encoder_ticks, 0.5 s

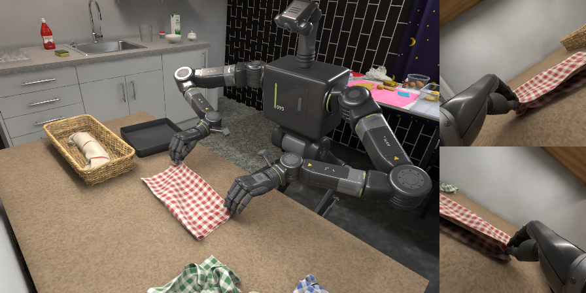R joints 85 54 -107 129 -15 -71 108, 527 -157 38, 62 12 -77, 78 0 63, 0, tips 15 43 125, 21 54 126, 5 46 125, -12 47 121, -28 49 110. L joints 64 54 -79 124 -12 -56 91, 545 138 39, 60 -21 -78, -78 9 -62, 0, tips 15 -42 126, 20 -51 126, 3 -49 126, -12 -47 122, -28 -49 110. Torso joints 194. Base. Camera 1006 583 603, -59 -64 -50, -75 66 4
3016,2661,834,3513,1881,1241,3277,0,15,43,125,21,54,126,5,46,125,-12,47,121,-28,49,110,2773,2665,1145,3461,1913,1412,3085,0,15,-42,126,20,-51,126,3,-49,126,-12,-47,122,-28,-49,110,194,0,0,2048

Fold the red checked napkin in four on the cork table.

2994,2661,828,3515,1843,1233,3290,0,16,60,118,20,43,122,5,42,123,-12,47,121,-28,49,110,2746,2666,1143,3467,1864,1408,3102,0,16,-61,118,20,-40,121,5,-43,123,-12,-46,122,-28,-49,110,194,0,0,2048
